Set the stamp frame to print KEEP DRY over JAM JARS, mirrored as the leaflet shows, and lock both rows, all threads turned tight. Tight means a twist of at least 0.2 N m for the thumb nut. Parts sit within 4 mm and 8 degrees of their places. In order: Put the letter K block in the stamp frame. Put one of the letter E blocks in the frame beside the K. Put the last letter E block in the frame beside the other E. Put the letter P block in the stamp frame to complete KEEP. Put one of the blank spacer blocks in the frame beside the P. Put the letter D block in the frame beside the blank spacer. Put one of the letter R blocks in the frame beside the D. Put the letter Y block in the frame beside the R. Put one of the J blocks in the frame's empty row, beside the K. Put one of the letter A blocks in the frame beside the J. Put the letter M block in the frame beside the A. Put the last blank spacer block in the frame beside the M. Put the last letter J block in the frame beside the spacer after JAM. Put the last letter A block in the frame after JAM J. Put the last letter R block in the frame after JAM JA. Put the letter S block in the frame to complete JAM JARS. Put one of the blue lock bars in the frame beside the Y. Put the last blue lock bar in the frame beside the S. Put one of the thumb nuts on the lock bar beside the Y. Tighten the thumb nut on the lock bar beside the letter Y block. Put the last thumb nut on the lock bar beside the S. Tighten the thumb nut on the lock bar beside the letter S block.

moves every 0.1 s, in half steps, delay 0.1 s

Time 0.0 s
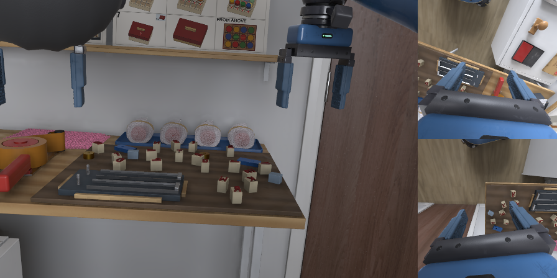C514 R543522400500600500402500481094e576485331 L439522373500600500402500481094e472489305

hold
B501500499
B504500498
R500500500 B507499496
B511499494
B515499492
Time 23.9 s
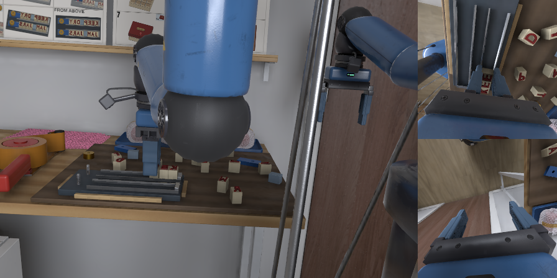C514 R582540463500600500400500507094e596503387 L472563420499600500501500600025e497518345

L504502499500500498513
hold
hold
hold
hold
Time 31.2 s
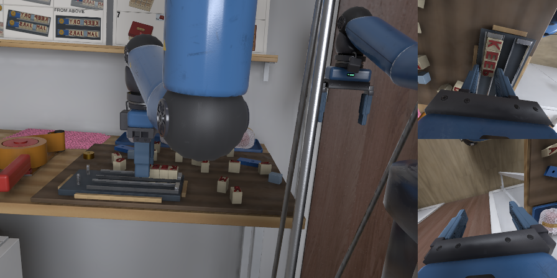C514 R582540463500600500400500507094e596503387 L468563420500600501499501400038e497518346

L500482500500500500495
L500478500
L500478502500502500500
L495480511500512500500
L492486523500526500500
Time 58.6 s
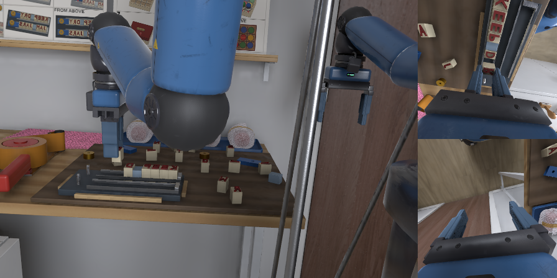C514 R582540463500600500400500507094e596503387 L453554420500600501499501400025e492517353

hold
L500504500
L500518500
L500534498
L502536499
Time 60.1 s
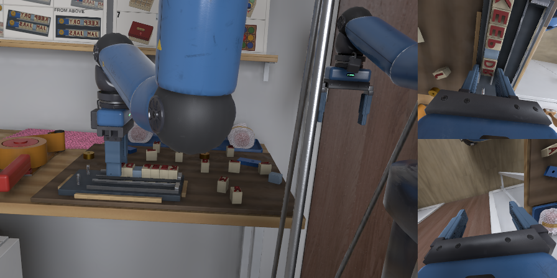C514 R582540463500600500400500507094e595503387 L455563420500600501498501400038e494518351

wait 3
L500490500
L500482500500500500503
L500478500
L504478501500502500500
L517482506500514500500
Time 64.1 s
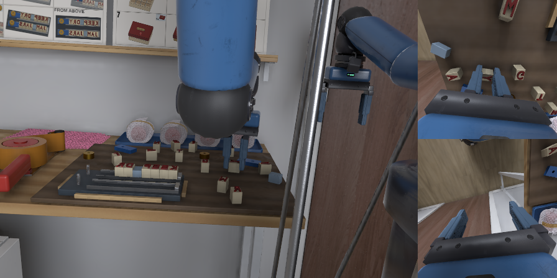C514 R582540463500600500400500507094e595503387 L517566442500600500402500519025e500516364

L500458498
L497456497
L485464494500510500500
L465474490500522500500
L433486480500542500500
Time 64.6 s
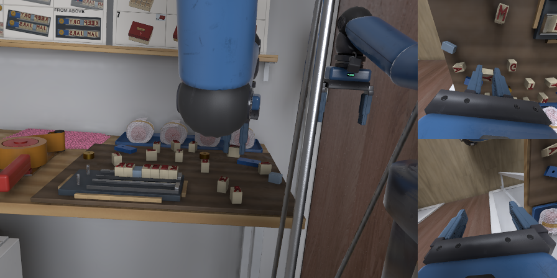C514 R582540463500600500400500507094e596503387 L515556441500600501402500522025e500516364

L405494469500558502500
L394496464500564502500
L392498463500564502500
L391500465500564502500
L391500465500564502500
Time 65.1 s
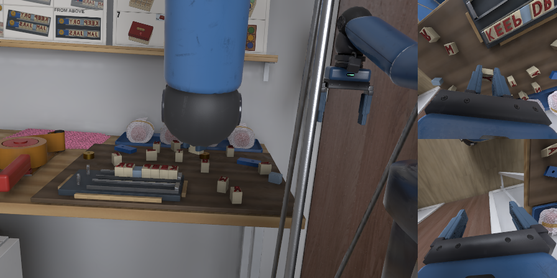C514 R582540463500600500400500507094e596503387 L490553433501600501426500568025e496517356

L391500465500562502500
L392502463500562502500
L391504465499562504500
L395504466501558504500
L420504474500544502500
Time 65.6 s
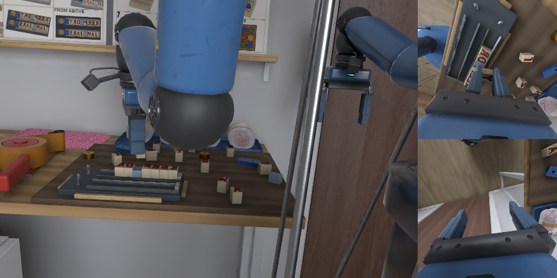C514 R582540463500600500400500507094e596503387 L461554424501600500478500597025e493517354

L450504484500528502500
L477500492500514502500
hold
hold
hold
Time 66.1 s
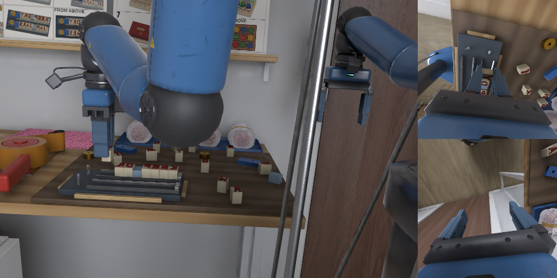C514 R582540463500600500400500507094e596503387 L448554420500600500501500600025e490517355

L500520500
L502538500
L504536499
L506528499
L508518500
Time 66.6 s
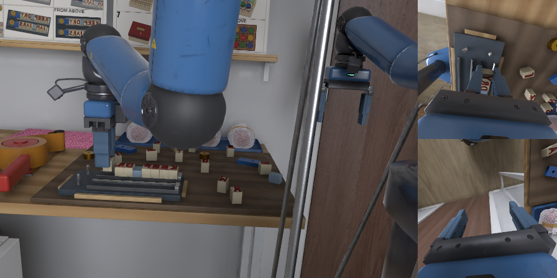C514 R582540463500600500400500507094e596503387 L449560420500600500501500600025e491517354

L509508498
L506502499
L504500499500500500513
hold
hold
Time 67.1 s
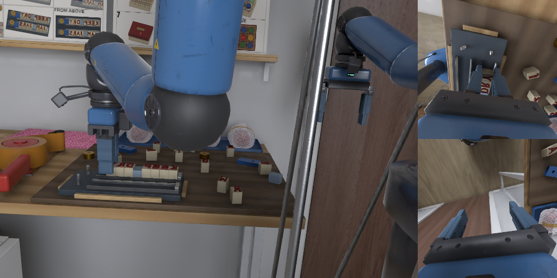C514 R582540463500600500400500507094e595503387 L450563420500600501501499600025e492517353

hold
hold
hold
hold
hold
L500492500
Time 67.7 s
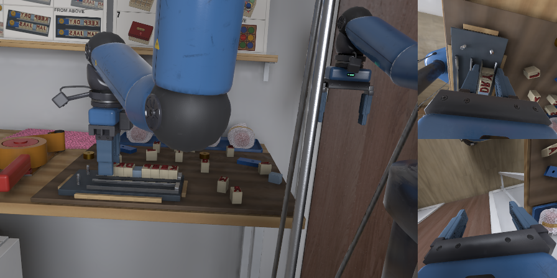C514 R582540463500600500400500507094e596503387 L451563420500600500501500600038e492518353

L500482500500500500503
L500478500
L500478502
L499480512500494500500
L499486529500486500500
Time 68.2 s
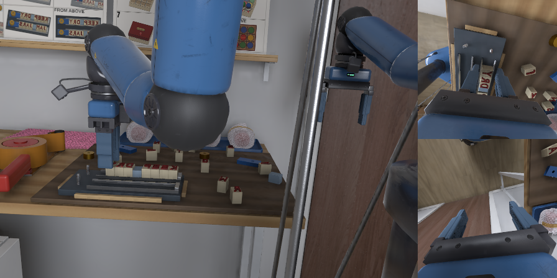C514 R582540463500600500400500507094e596503387 L450559420500600501501499600041e492517353

L497490555500472500500
L497494580500460500500
L496498592500454498500
L497502588500454498500
L498502565500466500500
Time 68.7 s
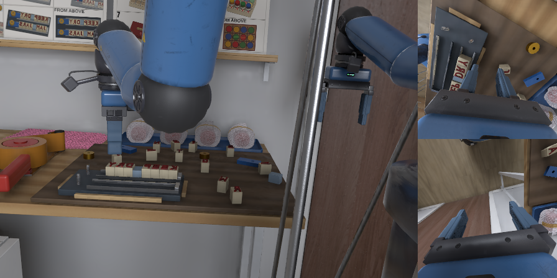C514 R582540463500600500400500507094e595503387 L450556437500600500472500596041e486515367

L499500539502478500500
L498498516
hold
L500500498
L500500498500500500500
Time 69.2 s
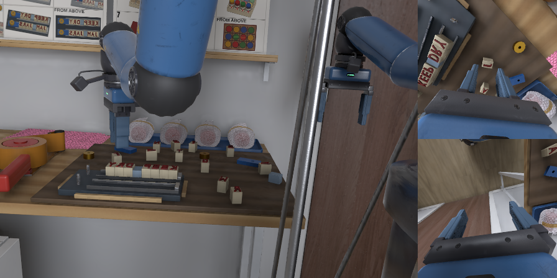C514 R582540463500600500400500507094e595503387 L449557447500600501455500589041e483512375

L500504500
L500524500
L502542499500502500500
L502540499
L500526498500502500471
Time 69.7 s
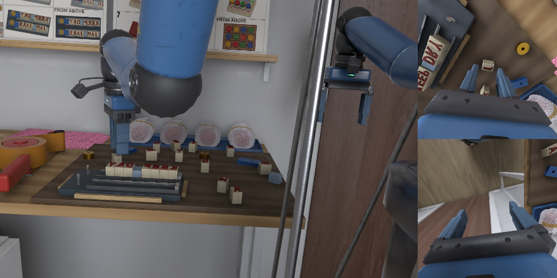C514 R582540463500600500400500507094e596503387 L450562447500600500455500589041e483512374

L500512498
L500504500
hold
hold
hold
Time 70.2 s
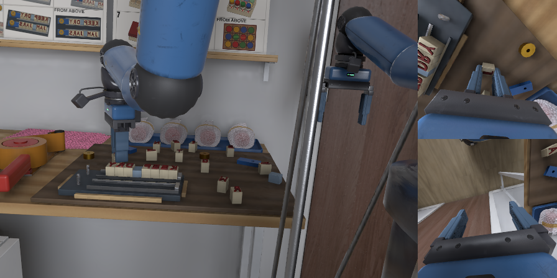C514 R582540463500600500400500507094e595503387 L450566447500600500456500590025e483512374

L500496500
L500484500
L500468500
L500458498
L501456496500496500500
